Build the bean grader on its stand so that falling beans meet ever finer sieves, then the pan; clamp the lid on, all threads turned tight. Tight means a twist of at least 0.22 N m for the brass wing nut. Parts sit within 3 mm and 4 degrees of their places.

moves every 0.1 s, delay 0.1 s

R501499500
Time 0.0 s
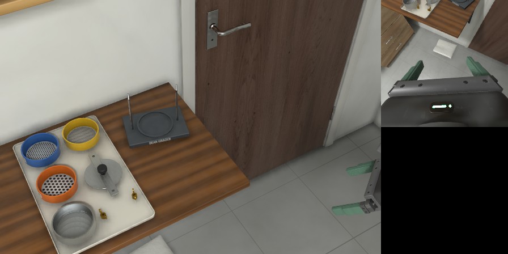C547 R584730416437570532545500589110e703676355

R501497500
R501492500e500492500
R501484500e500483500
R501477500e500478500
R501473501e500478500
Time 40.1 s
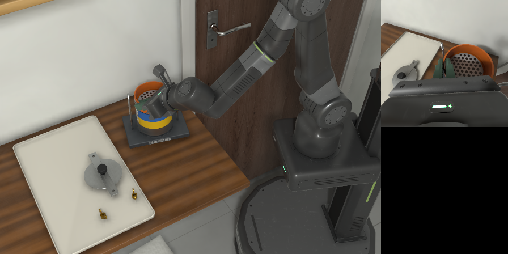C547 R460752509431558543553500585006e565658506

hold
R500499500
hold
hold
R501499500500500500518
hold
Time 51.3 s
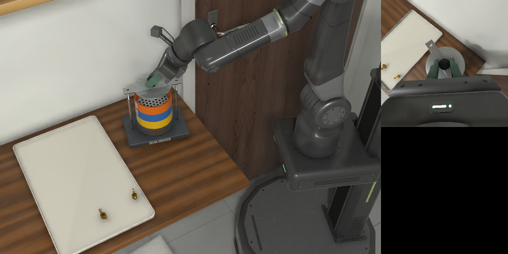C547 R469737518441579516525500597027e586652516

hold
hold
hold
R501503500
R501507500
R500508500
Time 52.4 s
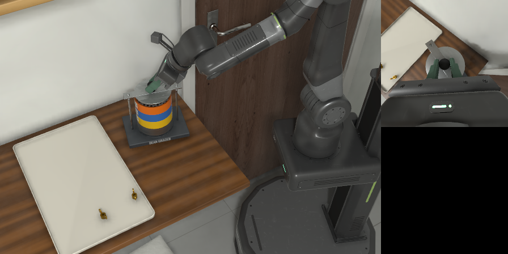C547 R469743518441579516525500597027e584653515

R501506500
hold
hold
R501500500500500500519
hold
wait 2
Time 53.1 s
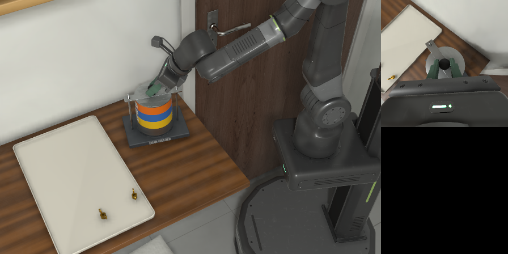C547 R469745518440579516525500597027e582653515

hold
hold
R501497500
R504486498500501500500
R508477495499505499500
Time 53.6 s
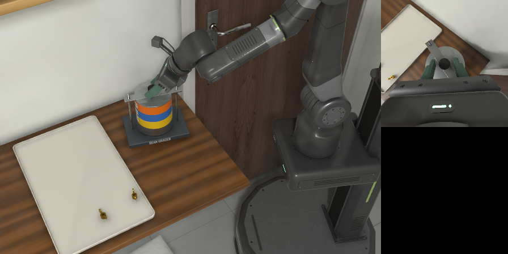C547 R469745518441579516525500597046e582653515

R515484483497519496500
R519499471496533492500
R516510464495541491500
R510516462493544491500
R502520461491544492500
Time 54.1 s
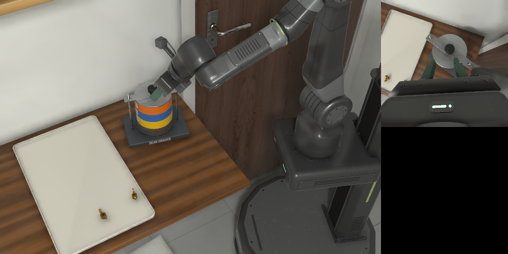C547 R476741507459585533563501577046e581653511

R497522460490544494500
R492523460489544496500
R489523460488544498500
R486524460488544500500
R485523460488543501500
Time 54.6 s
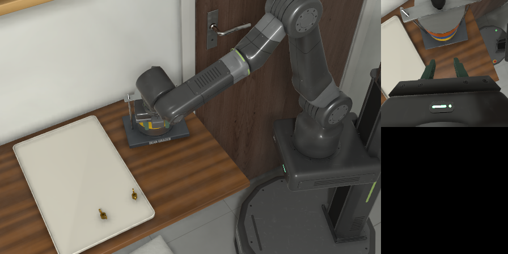C547 R474753486497594533600501505046e557664495

R484522459488543503500
R484522459489543506500
R483522459491543508500
R482522461492543509500
R483519466493537508500
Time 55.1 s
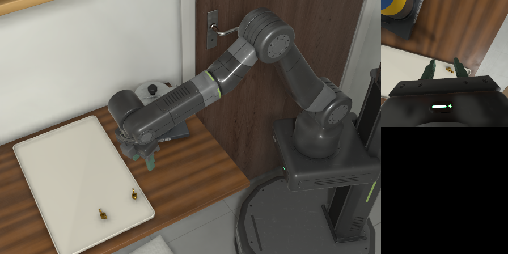C547 R466764465509599512578501437046e543674486

R487514474495529507500
R493507486497517505500
hold
hold
hold
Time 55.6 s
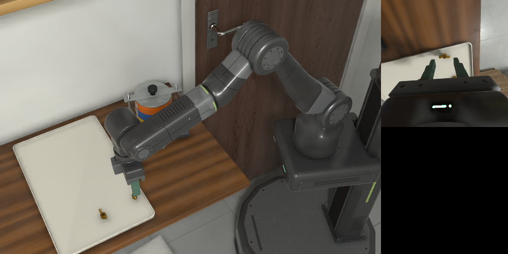C547 R460772451501600500536500407046e540678482

hold
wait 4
R500506501500504500500
R499514500500507500500
R500520500500506500500
R500520501
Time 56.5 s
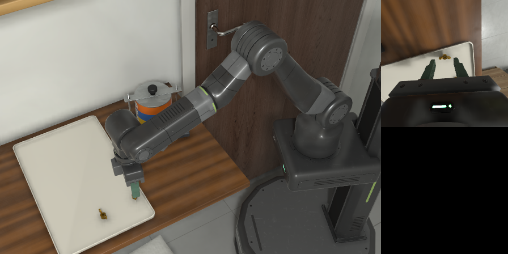C547 R459775451500600500531500405046e539679481

R501514501500501500500
R501508501
hold
hold
R500499501500500501460
